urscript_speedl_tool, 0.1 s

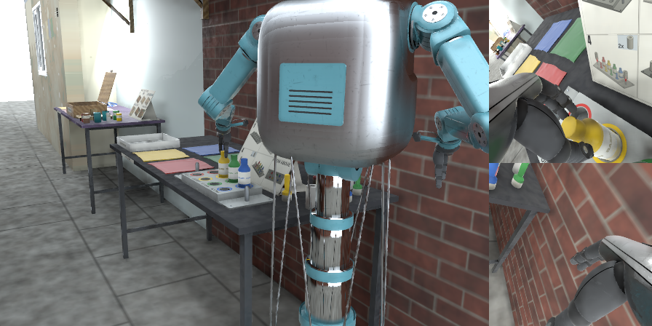R 596 354 1331, 0 100 0, 40 0 91, 96, tips 15 -12 123, 21 106 124, 4 106 125. L -85 391 1918, 0 100 1, 20 1 -98, 48, tips 15 -16 125, 22 -78 125, 4 -79 126. Base. Camera 532, 0 22 98, 100 0 0

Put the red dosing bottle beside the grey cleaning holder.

speedl(in_tool([0.000, 0.000, 0.000, 0.00, 0.00, 0.00]), a=5) # right
rq_move(0) # right
set_thumb([0.000, 0.000, 0.000]) # right
set_index([0.000, 0.000, 0.000]) # right
set_middle([0.000, 0.000, 0.000]) # right
speedl(in_tool([0.000, 0.000, 0.000, 0.00, 0.00, 0.00]), a=5) # left
rq_move(117) # left
set_thumb([0.000, 0.000, 0.000]) # left
set_index([-0.010, 0.000, 0.001]) # left
set_middle([0.000, 0.000, 0.000]) # left
set_base([0.000, 0.000, 0.00])
